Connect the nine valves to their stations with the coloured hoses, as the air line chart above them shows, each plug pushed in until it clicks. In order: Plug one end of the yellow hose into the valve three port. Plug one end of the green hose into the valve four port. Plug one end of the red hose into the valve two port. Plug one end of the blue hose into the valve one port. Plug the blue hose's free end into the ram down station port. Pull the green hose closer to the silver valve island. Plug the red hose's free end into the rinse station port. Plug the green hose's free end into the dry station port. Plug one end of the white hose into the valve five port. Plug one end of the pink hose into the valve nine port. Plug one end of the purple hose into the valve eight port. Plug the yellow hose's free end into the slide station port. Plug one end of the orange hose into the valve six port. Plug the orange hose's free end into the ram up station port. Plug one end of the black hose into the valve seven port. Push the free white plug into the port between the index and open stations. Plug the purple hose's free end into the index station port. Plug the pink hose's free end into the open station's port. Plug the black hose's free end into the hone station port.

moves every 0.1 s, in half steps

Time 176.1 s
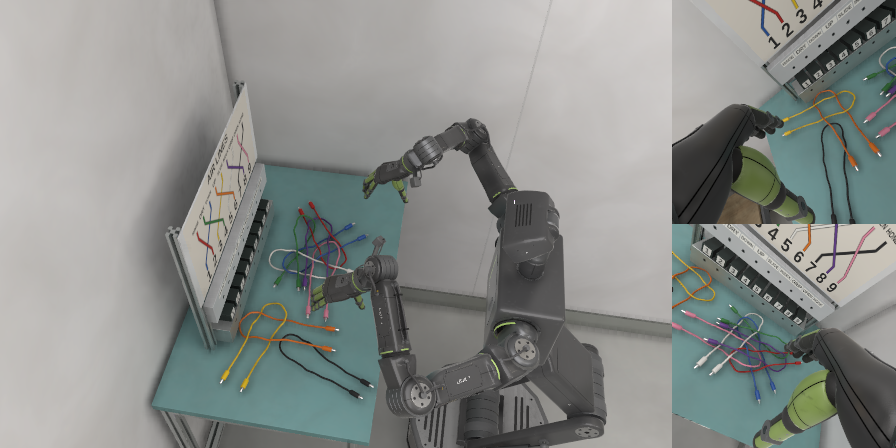C550 R529853568500600501402500521096t515488623i521606624m504606625r487607622l472604602e599837615 L495852475500600501598500479096t515512623i521394624m504394625r487393622l472396602e535836401

R502498500 L502498500
R502492500 L501492498
R502480500e500482500 L501480498e500482500
R503462497e500464500 L504462499e500464500
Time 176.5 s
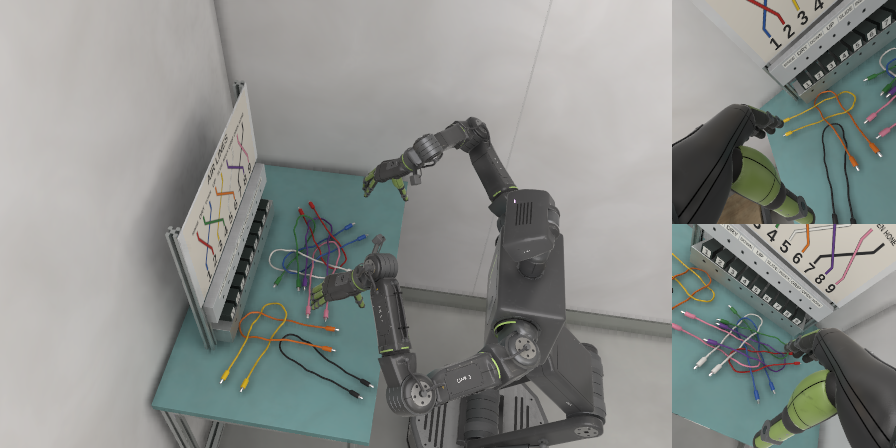C550 R529850568500600500402500521096t515488623i521606624m504606625r487607622l472604602e598836615 L495849475500600501598500479096t515512623i521394624m504394625r487393622l472396602e535834401

R503448497e498454499 L504450499e499454502
R501446498e495454497 L502446500e499454502
R501450498e498454499 L501450498e499456502
R501454498e500456500 L502454500e500456500
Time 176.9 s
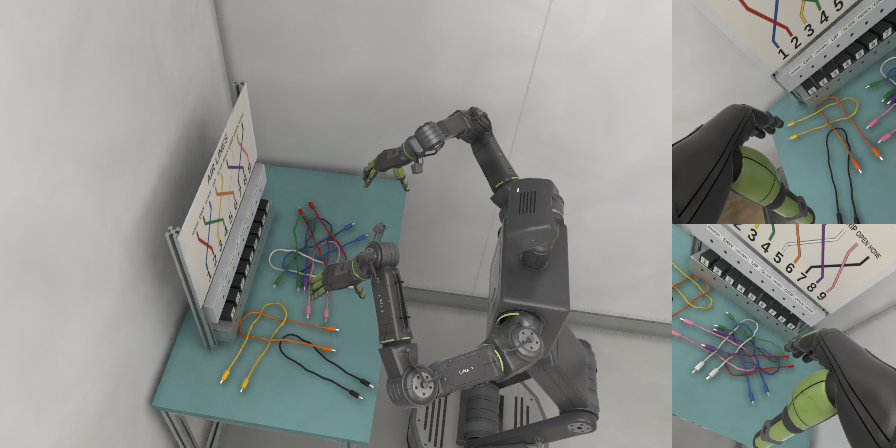C550 R529839567500600501402500521096t515488623i521606624m504606625r487607622l472604602e598826615 L495838475500600501598500479096t515512623i521394624m504394625r487393622l472396602e535824402

R502464500e502462501 L502464500e500462498
R504480499e503474503 L504478499e499474496
R504492499 L503492497
hold
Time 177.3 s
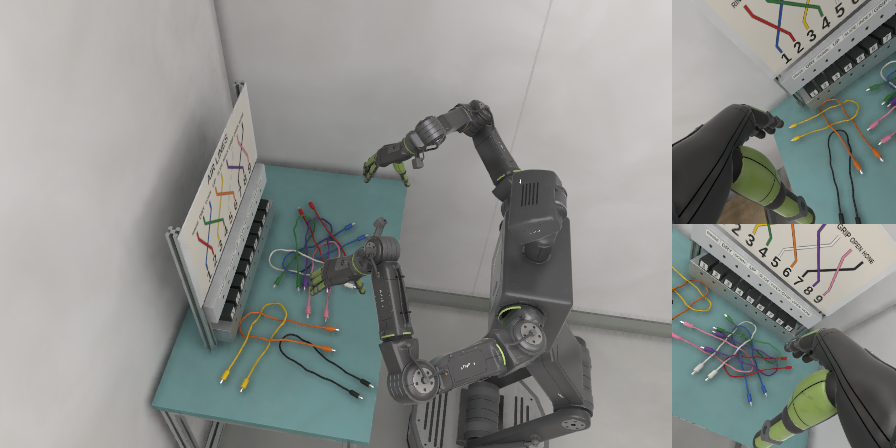C550 R530835568500600501402500521096t515488623i521606624m504606625r487607622l472604602e599820615 L495834475500600501598500479096t515512623i521394624m504394625r487393622l472396602e535818401

hold
hold
L504498499502500500500t500499500i500501500m500501500r500501500l500501500
L506500499509502494500t500489501i500512501m500512500r500512500l500509505
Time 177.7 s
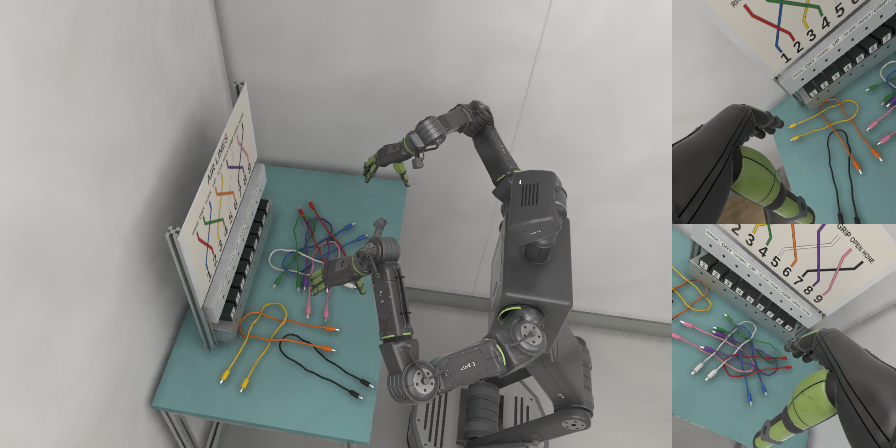C550 R530835568500600501402500521096t515488623i521606624m504606625r487607622l472604602e599820615 L496834475501600502598499479096t515511623i521396625m504394625r487394622l472397603e535819401

L509504496516504488500i500513501l500508504
L511508495524506482500t500485501i500513501m500512500r500512500
L514512499531508476500t500487500i500512500m500512500r500512500l501510504
L515514502538508472500t500487500i500511500m500512500r500512500l500513502
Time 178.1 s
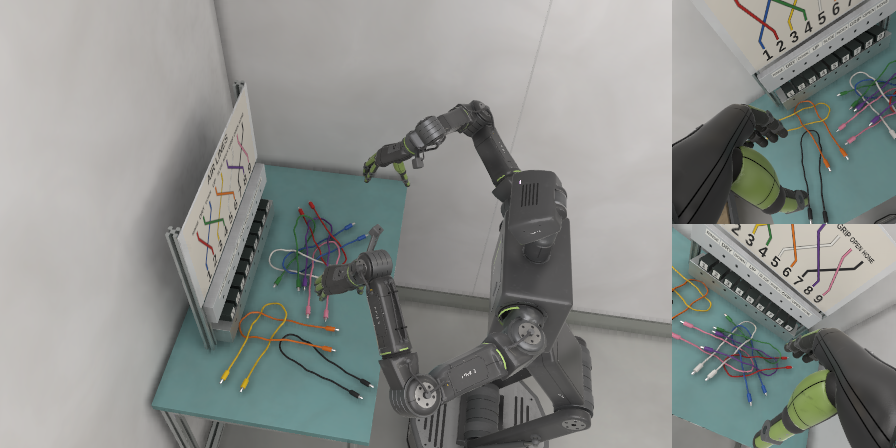C550 R530835568500600501402500521096t515488623i521606624m504606625r487607622l472604602e599820615 L498836476517596521596489473066t515493624i521414626m504412625r488411622l473410609e536824396

R501498498 L516518508546510468500t500488500i500510500m500512500r500512500l500513501
L518520516553512466500t500488500i500511500m500512500r500512500l500510500
L522518521561512464500t500490500i500512500m500512500r500512500l500510499
L525510525564512466500t500491500i500506500m500510500r500510500l500504500
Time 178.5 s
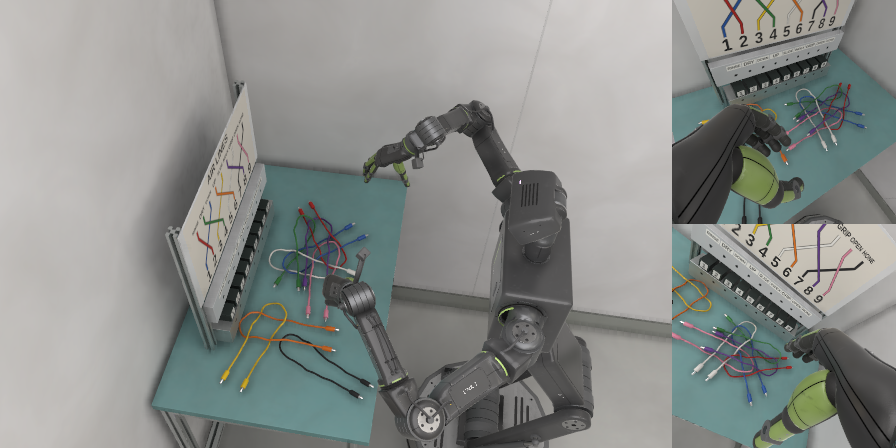C550 R529835567500600501402500521096t515488623i521606624m504606625r487607622l472604602e599820615 L503840481543572554588479458038t515480624i521428626m504427625r488426622l473425609e539837389

L529504528567514469500t500498500i500505500m500505500r500505500l500504500e524570471
L529502528569512473500t500497500i500503500m500503500r500503500l500503500e530572472
L531500527572510476500t500497499i500504499l500503500
L532498521572506482500t501486497i500509498m500505499
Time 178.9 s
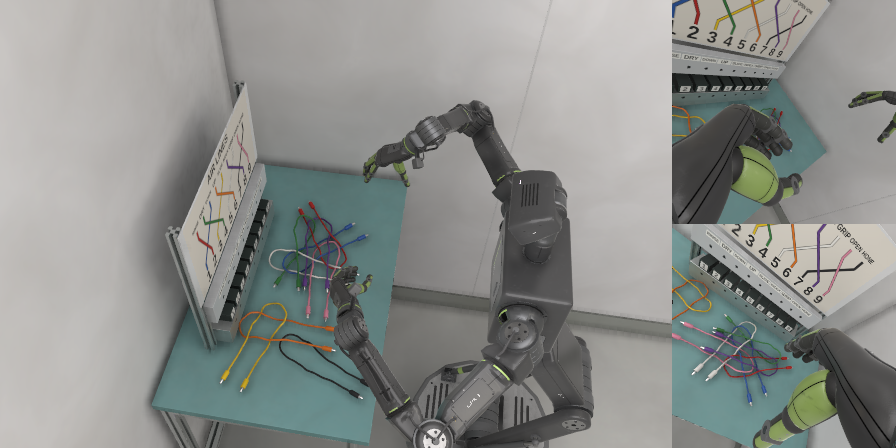C550 R530835567500600501402500521096t515488623i521606624m504606625r487607622l472604602e599820615 L510838488559527576580490441029t515476624i521432625m504431625r488431622l473428609e545853383

L533504510567500488500t500496499i500503499m500502499
L537512493561494497500t500502501i500498501m500499500
L542520479553488506500i500495501
L550530467541484517500
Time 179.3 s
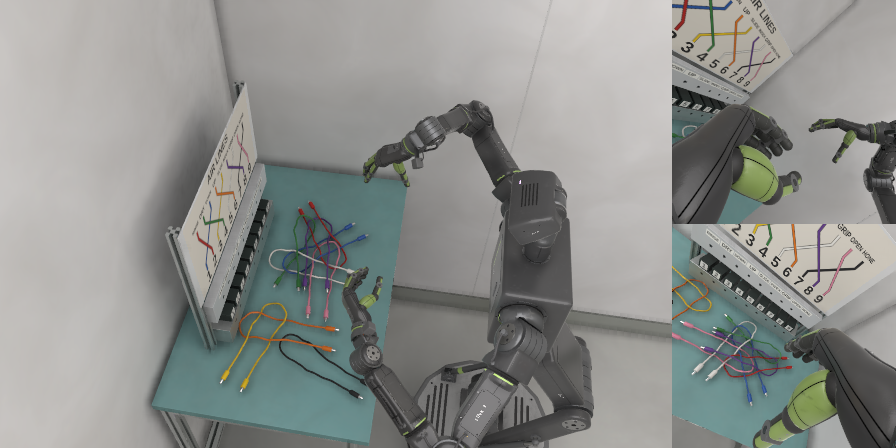C550 R529835567500600500402500521096t515488623i521606624m504606625r487607622l472604602e599820615 L517840486554492584584514448028t515474624i521432625m504431625r488431622l473429609e557873380

L555540458529482528500
L562548450519482535500
L571554447512484538500e621580507
L577560444505484538500e632574517
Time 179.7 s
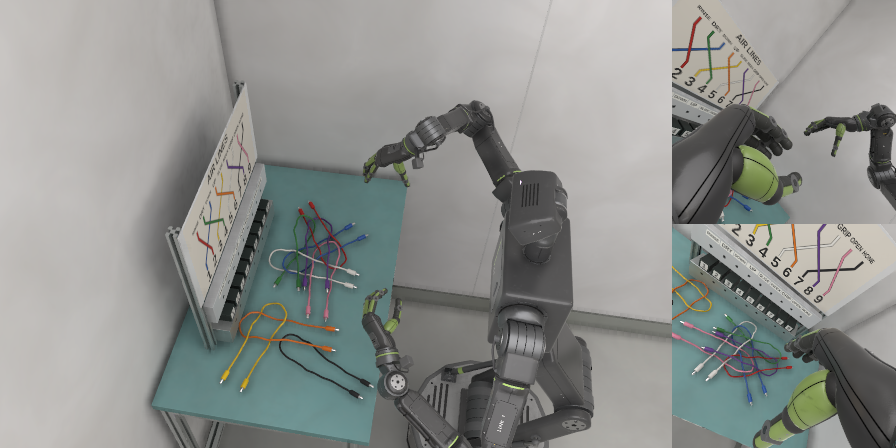C550 R529835567500600500402500521096t515488623i521606624m504606625r487607622l472604602e598820615 L530851474543494590583541464029t515475625i521431625m504431625r488431622l473429609e581890379

L579568444500484535500
L575574446500484525500
L574578449502484516500
L575566453504484507500
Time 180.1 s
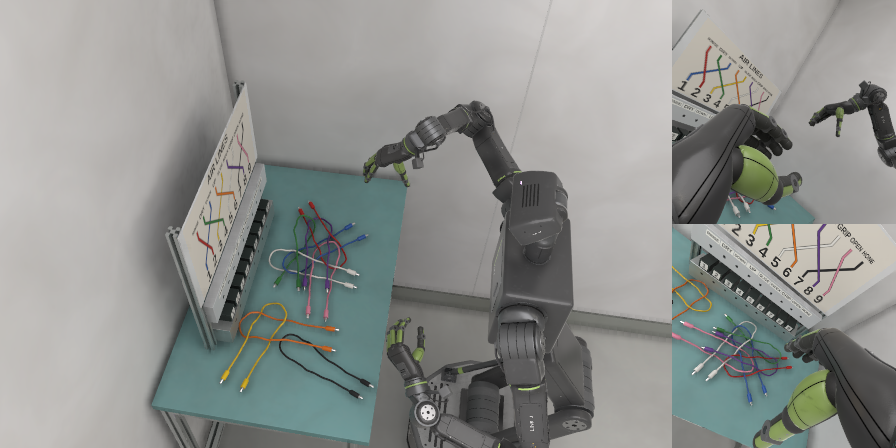C550 R530835567500600501402500521096t515488623i521606624m504606625r487607622l472604602e598820615 L545868462529499596581554476029t515475625i521431625m504431625r488431622l473429609e613900384

L578546458506484501500
L576528465505484497500e627474541
L569516471505486497500e610470547
L554510478505488497500e587484561
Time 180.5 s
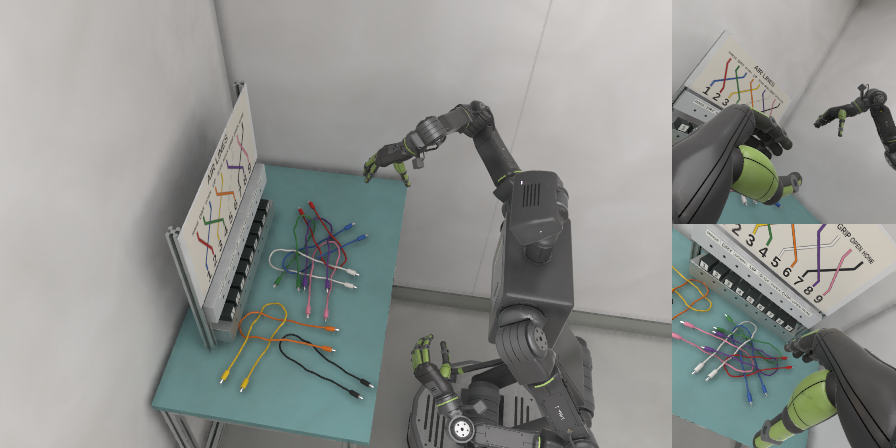C550 R530835567500600501402500521096t515488623i521606624m504606625r487607622l472604602e598820615 L559873455516494599584552490029t515475625i521431625m504431625r488431622l473429609e642895394

L540508486505490495500e566494568
L525506492503494497500e539498548
L510502498e513500518
Le499502502
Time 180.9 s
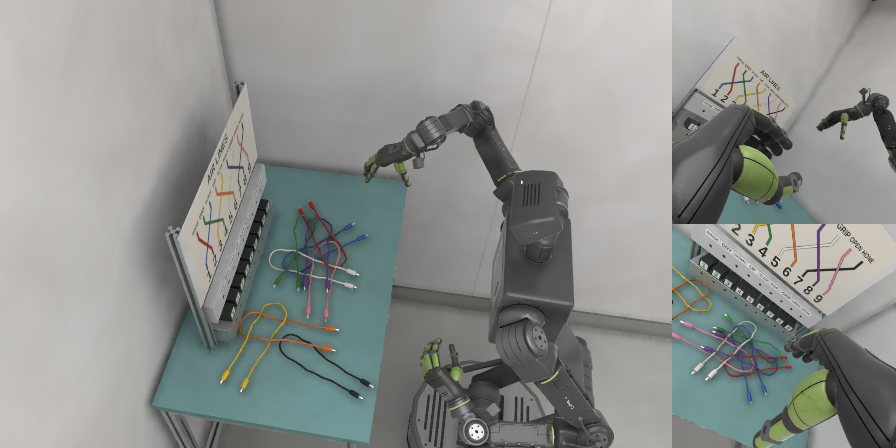C550 R530835568500600501402500521096t515488623i521606624m504606625r487607622l472604602e598820615 L563874454511492599586551494029t515475625i521431625m504431625r488431622l473429609e652894404

hold
hold
Ri499500500m500496500
Ri497500500m500476497r500484501l500495502
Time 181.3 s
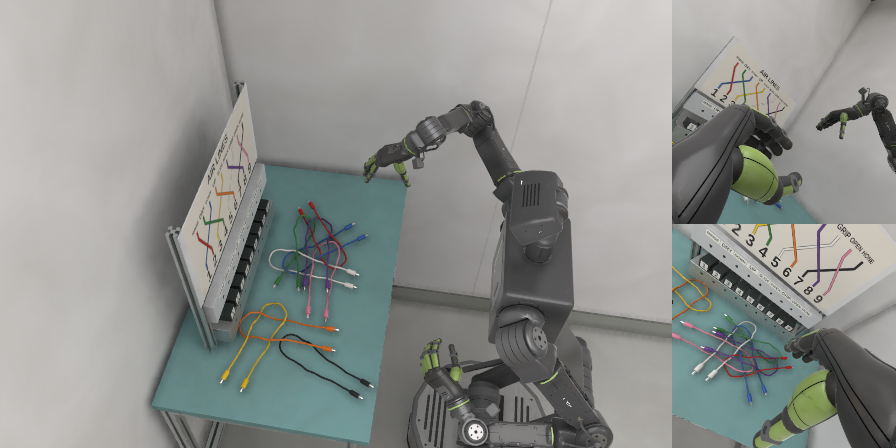C550 R530835567500600501402500521096t515488623i521606624m504604625r487606622l472604602e598820615 L563874454512492599586551494029t515475625i521431625m504431625r488431622l473429609e651894404

Ri496500500m501449480r500456492l502471507
Ri495500500m502445456r502438465l506442491
Rm502465456r503452448l507441463
Rm501488473r502478457l505467455
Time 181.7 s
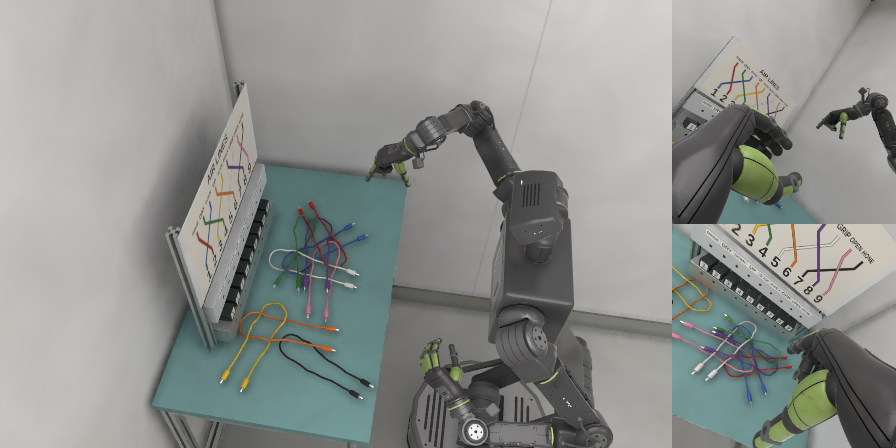C550 R530835567500600501402500521072t515488623i515605624m506545581r490540580l479540583e598820615 L563874454512492599586551494029t515475625i521431625m504431625r488431622l473429609e651894404

Rm501497492l501493466
Rm500499495r500500495l500500489
Rr500500498l501500498
Rr500500498l500500498
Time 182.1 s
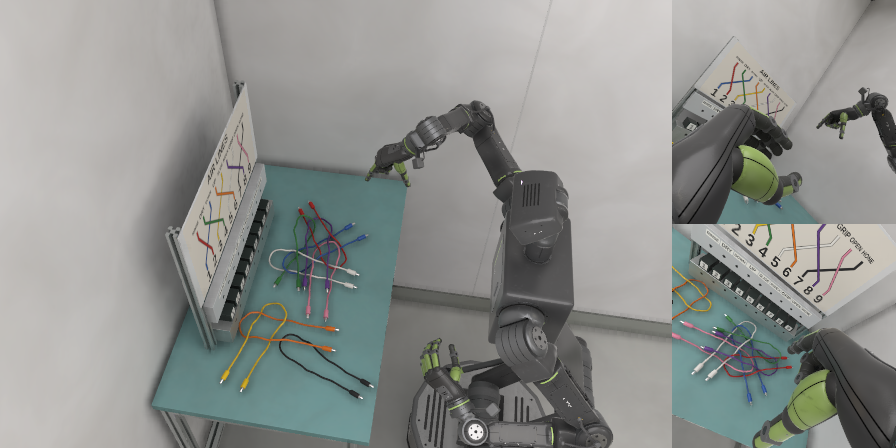C550 R530835567500600501402500521072t515488623i515605624m506544574r490540568l479539561e598820615 L563874454512492599586551494029t515475625i521431625m504431625r488431622l473429609e651894404

Rr500500498l500500498
Rr500500498l500500498
hold
Rr500501499
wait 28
B501500502
B505500511
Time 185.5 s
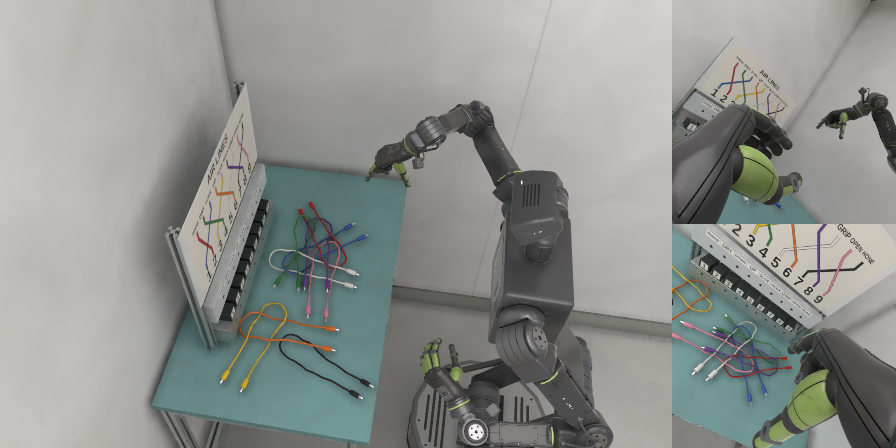C550 R530835567500600501402500521072t515488623i515605624m506544574r490540566l479539560e598820615 L563874454512492599586551494029t515475625i521431625m504431625r488431622l473429609e651894404

B512500524
B520501539
L490500500500500498500 B527501551
B531501561
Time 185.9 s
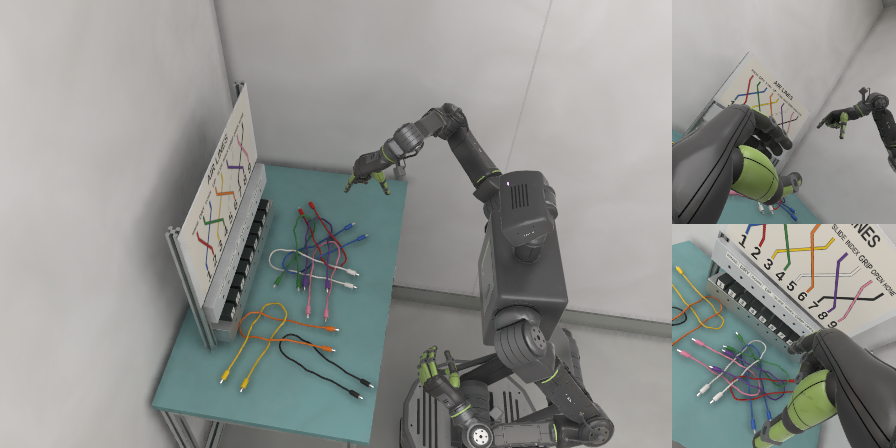C550 R511835556500600500400500508072t515488623i515605624m506544574r490540566l479539560e576820613 L559874447499492600586551505029t515475625i521431625m504431625r488431622l473429609e652894408

B534502567
B537502572
B537502573
B536502572
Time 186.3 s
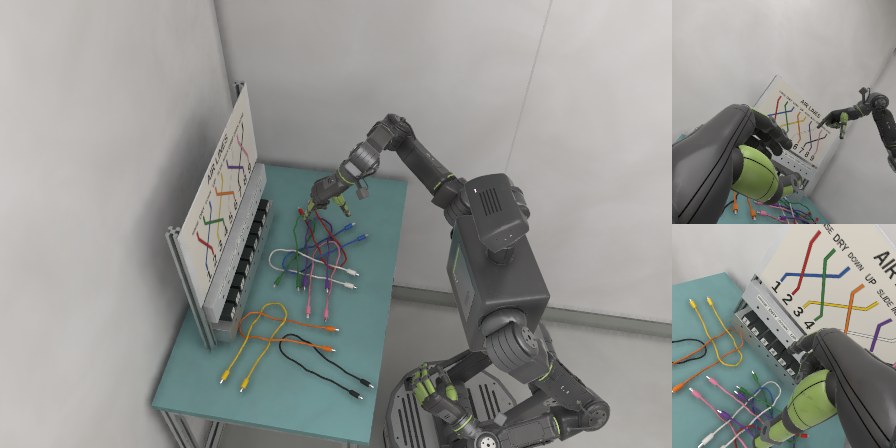C550 R482835531500600500401500486072t515488623i515605624m506544574r490540566l479539560e536820602 L553874436477492597583551524029t515475625i521431625m504431625r488431622l473429609e653894418

B534502566
B529502557
L504500499 B524501547
B517500535
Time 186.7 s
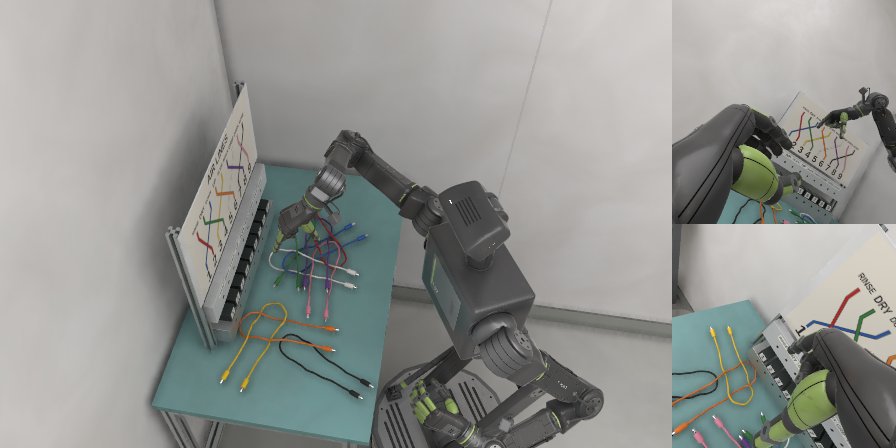C550 R464836508500600501405501470072t515488623i515605624m506544574r490540566l479539560e504820585 L550875426462492592578551537029t515475625i521431625m504431625r488431622l473429609e652894426

B510500521
hold
hold
hold
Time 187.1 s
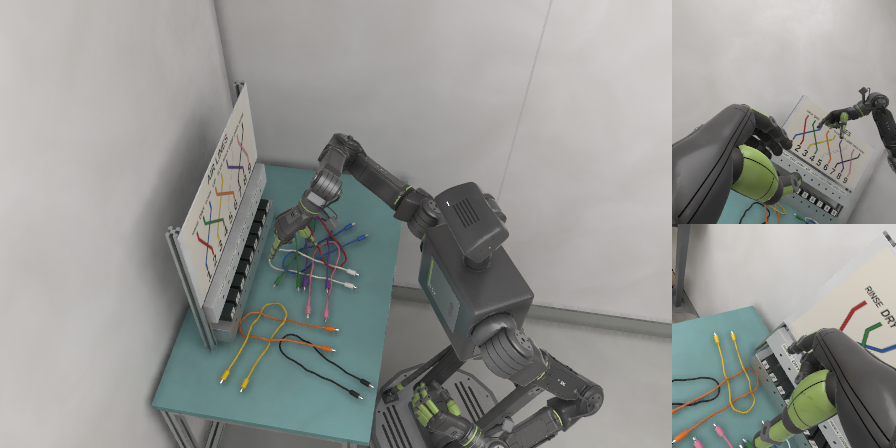C550 R464835506500600501405500468072t515488623i515605624m506544574r490540566l479539560e498820582 L551874425459492591577551539029t515475625i521431625m504431625r488431622l473429609e652894428

hold
hold
hold
hold
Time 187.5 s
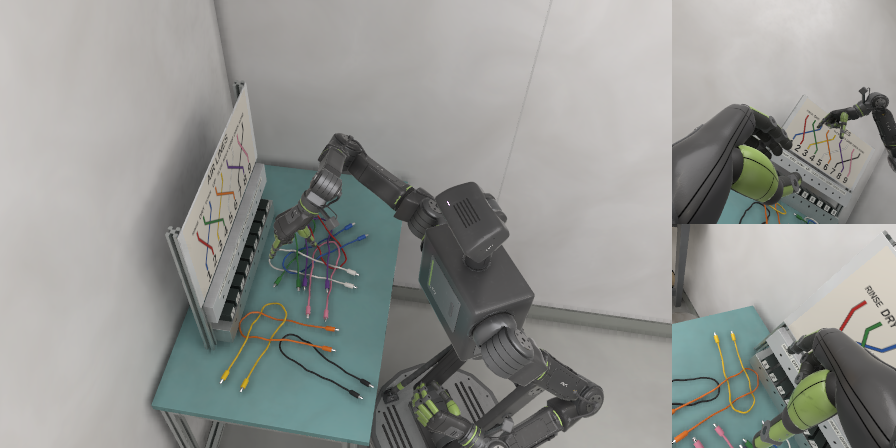C550 R463835506500600501405500468072t515488623i515605624m506544574r490540566l479539560e498820582 L550874425459492591577551539029t515475625i521431625m504431625r488431622l473429609e652894427

hold
hold
hold
E499500
E484504
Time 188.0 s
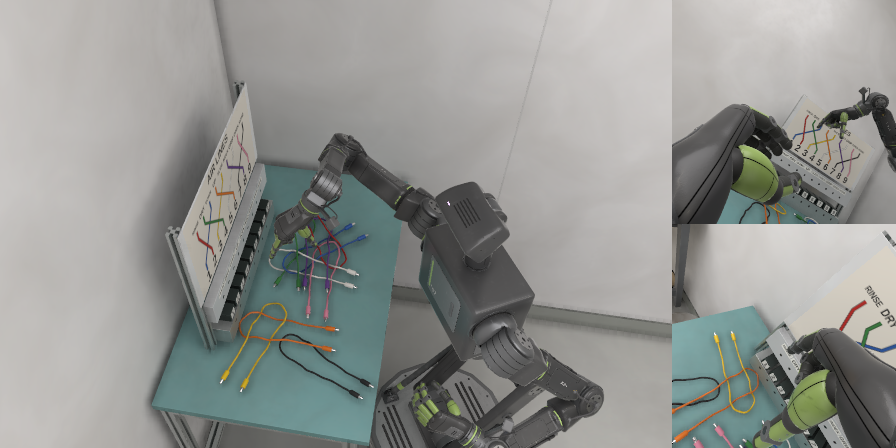C550 R463835506500600501405500468072t515488623i515605624m506544574r490540566l479539560e498820582 L550874425459492591577551539029t515475625i521431625m504431625r488431622l473429609e652894427

E456510
E423517
E400522
E394524
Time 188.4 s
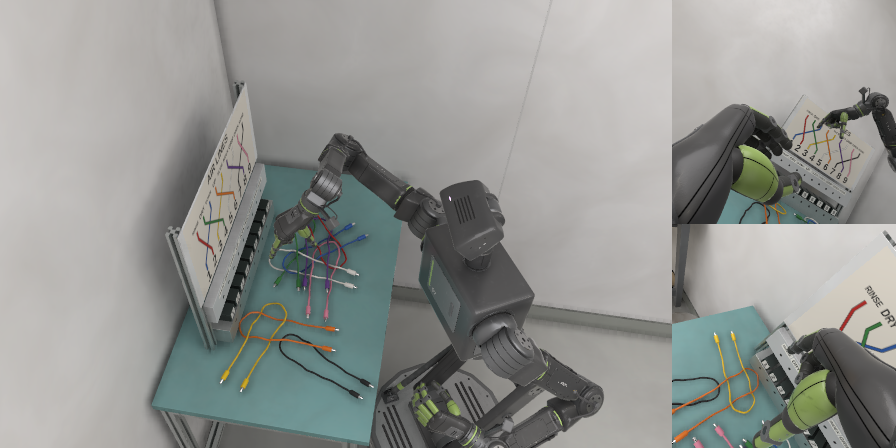C550 R463835506500600501405500468072t515488623i515605624m506544574r490540566l479539560e498820582 L550874425459492591577551539029t515475625i521431625m504431625r488431622l473429609e652894427

E409521
E440514
hold
hold
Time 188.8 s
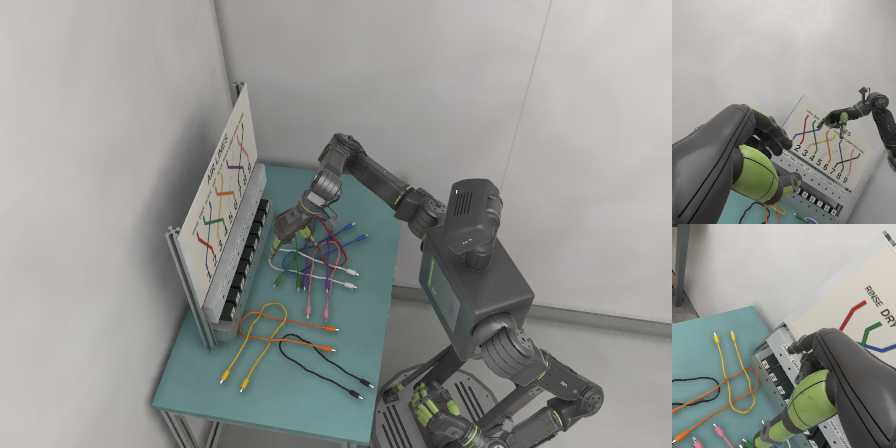C550 R463835506500600501405500468072t515488623i515605624m506544574r490540566l479539560e498820582 L550874425459492591577551539029t515475625i521431625m504431625r488431622l473429609e652894427

hold
hold
hold
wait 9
R493510496496502493500t500510501i500484501
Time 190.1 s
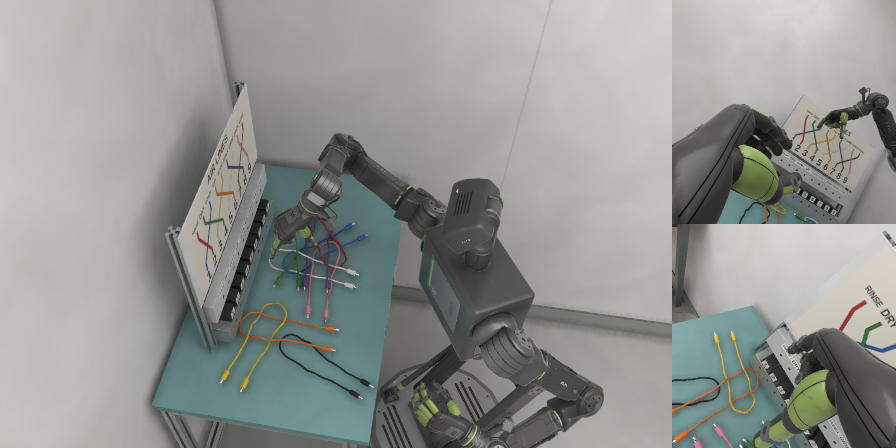C550 R463835506500600501405500468072t515488623i515605624m506544574r490540566l479539560e498820582 L550874425459492591577551539029t515475625i521431625m504431625r488431622l473429609e652894427

R485522492492506488500t500512501i500483498
R478532488488508481500t500513501i500485496
R474538483485510477500t500510497i501486483
R467550481482514474500t500511491i501489485
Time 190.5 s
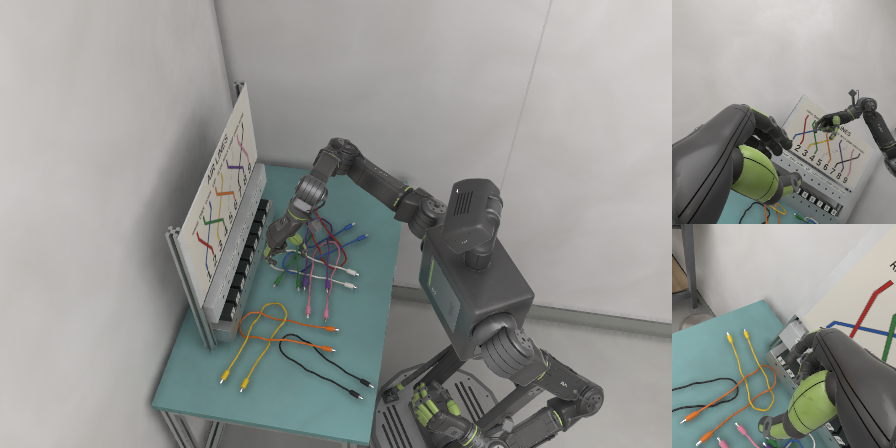C550 R459843502515598490404512474042t515504623i516580614m506544574r490540566l479539560e496823581 L550874425459492591577551539029t515475625i521431625m504431625r488431622l473429609e652894427

R462558478479518471500t501513483i501490489
R454570474477522467500t501509485i501491497
R449578470477524465500t501511491i501495500
R446584468477526467500t500509497i500498500
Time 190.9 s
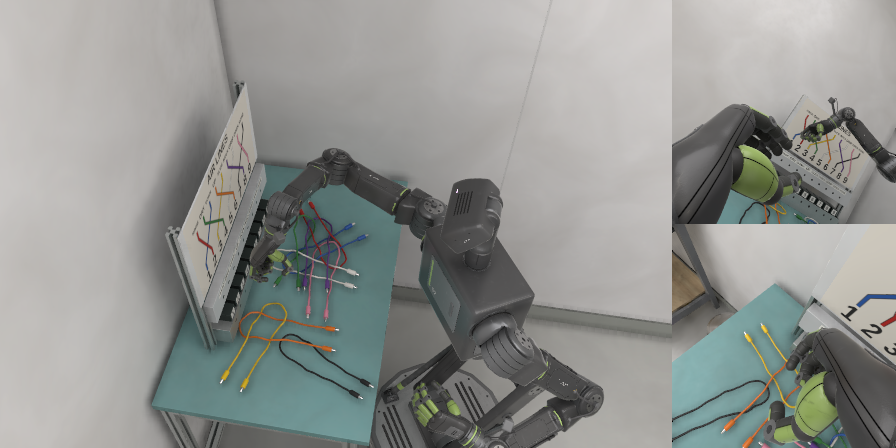C550 R449859496536588470407533486024t517518607i517571608m506544574r490540566l479539560e492831578 L550874425459492591577551539029t515475625i521431625m504431625r488431622l473429609e652894427

R444586467481530470500t500506499i501494498m500500499r500500499l500500499
R443590465484532474500t500501500i500498500m501500500r500500499
R441592466487532479500t500501499m500500501r500499500e477534465
R441592466492530486500t501502500m500500501r500500501e480532460
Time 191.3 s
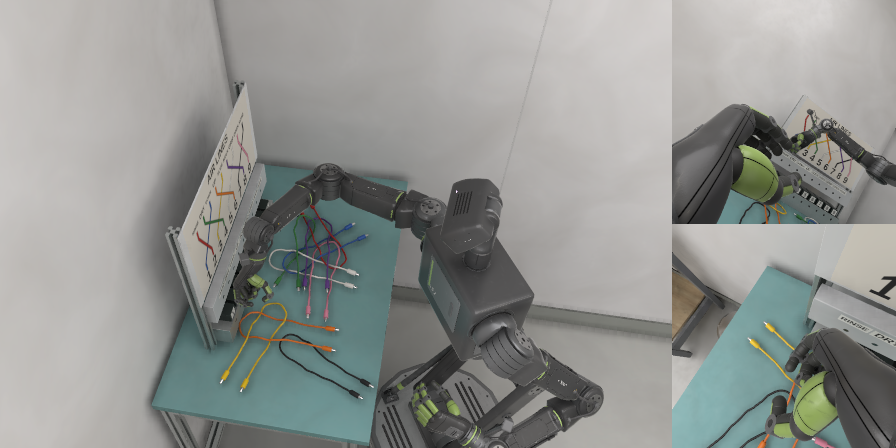C550 R437879488542577452413549502018t517523606i517569608m506544575r490540566l478539559e488840571 L550874425459492591577551539029t515475625i521431625m504431625r488431622l473429609e652894427

R441592466495530489500t500507497i501493497m500500499r500500499e480538454
R441594464496530495500t500502500i500501500m500500499r500501500l501500501e480540450
R441594464500528500500e481534443
R443592465504526505500t500498501m500500501
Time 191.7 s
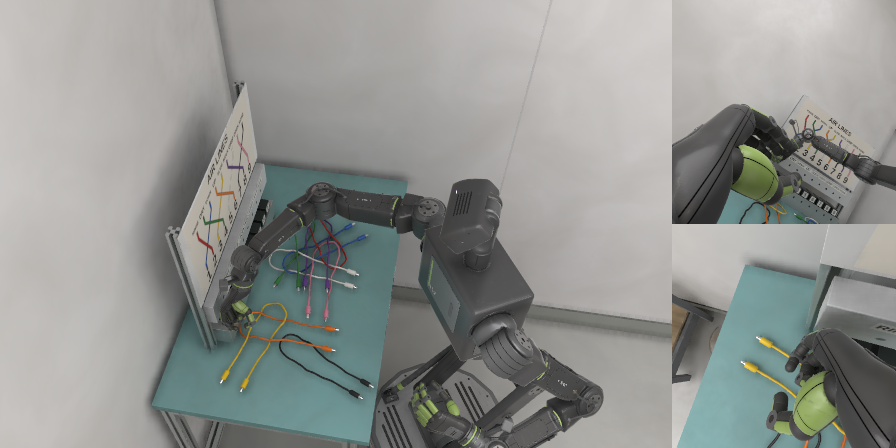C550 R425898481536574443417553517015t517526606i517568607m506544574r490540566l479539560e483848559 L550875425459492591577551539029t515475625i521431625m504431625r488431622l473429609e652894427

R446588466505522511500
R453582470508518512500
R458570479508516514500
R457562488506512513500
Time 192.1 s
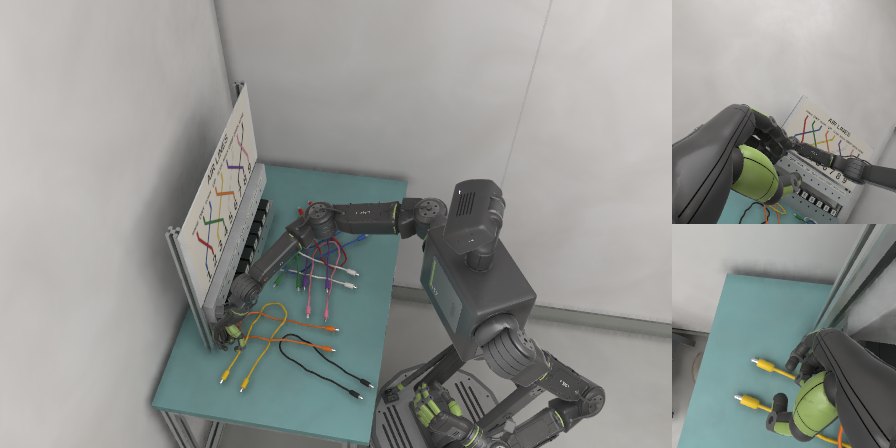C550 R414918474519580443416543533017t517525606i517570608m506544575r490541566l479539560e481855547 L551874425459492591577551539029t515475625i521431625m504431625r488431622l473429609e652894427

R462554491505506509500
R478544488504504507500
R489528491504502507500
R498512494
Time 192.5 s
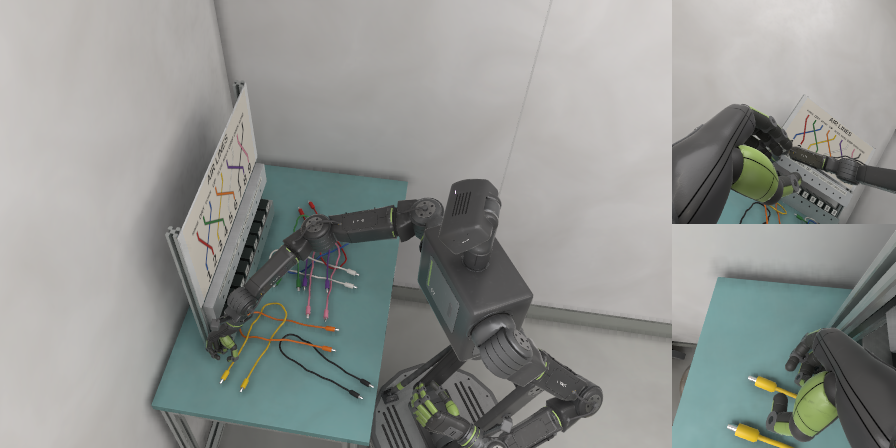C550 R409927472514582445415538537017t517525606i517570608m506544575r490541566l479539560e481859539 L550874425459492591577551539029t515475625i521431625m504431625r488431622l473429609e652894427

hold
R500498500501500502500
R500498500
hold
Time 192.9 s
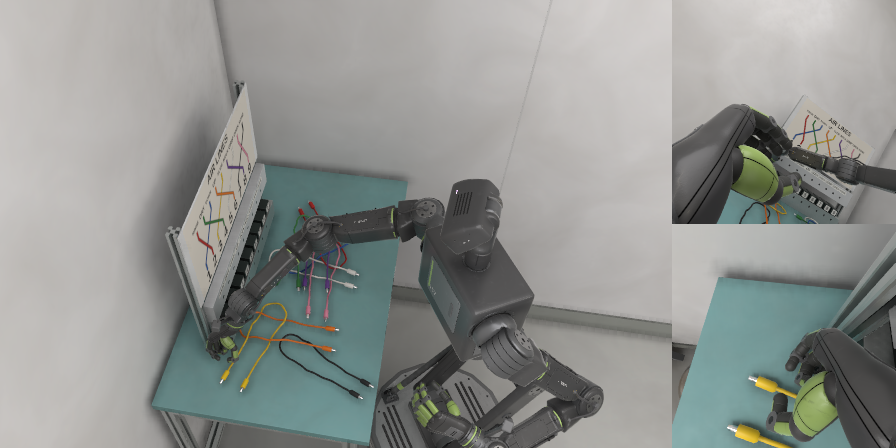C550 R409927472513583445415537537017t517525606i517570608m506544575r490541566l479539560e481860538 L550874425459492591577551539029t515475625i521431625m504431625r488431622l473429609e652894427

R502498501501500502500
R504502501505502511500
R506506498509502522500
R509508495514502533500
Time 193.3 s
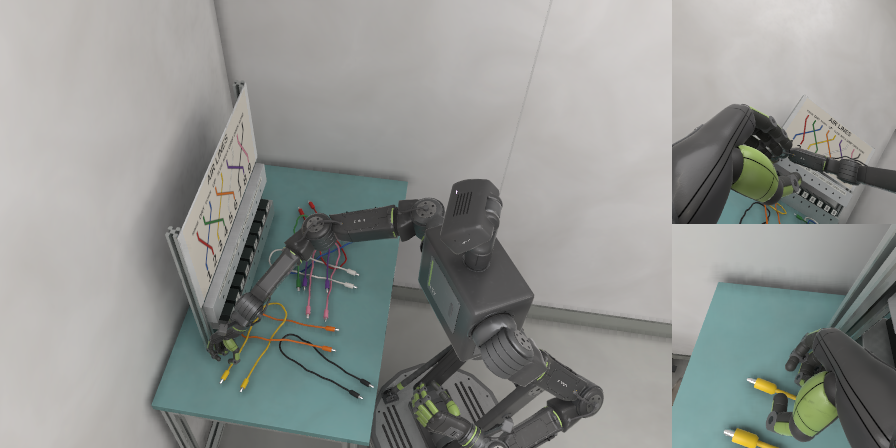C550 R409928472503586450412525539017t517525606i517570608m506544575r490541566l479539560e481859540 L550874425459492591577551539029t515475625i521431625m504431625r488431622l473429609e652894427

R510510493515502537500
R510510493514502533500
R507508496510502526500
R503502497505500515500
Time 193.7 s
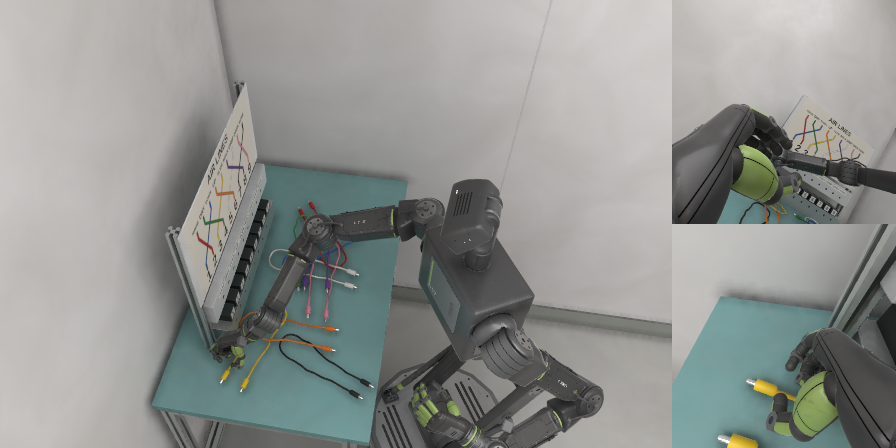C550 R410930471482589458409501541017t517525606i517570608m506544575r490541566l479539560e481860540 L550874425459492591577551539029t515475625i521431625m504431625r488431622l473429609e652894427

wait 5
R502496501
hold
hold
hold
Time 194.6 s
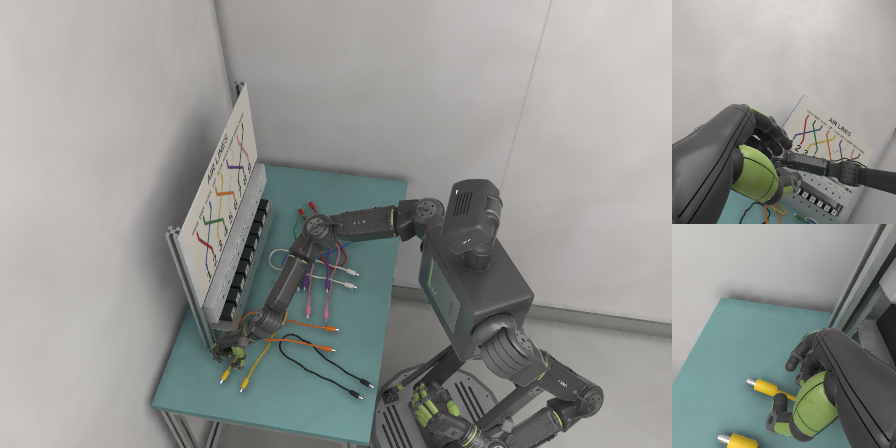C550 R410930471482589458409500541017t517525606i517570608m506544575r490541566l479539560e482861540 L550874425459492591577551539029t515475625i521431625m504431625r488431622l473429609e652894427

R499506496502502499500
R496514489504502499500
R495522485506502498500
R495524483506502498500
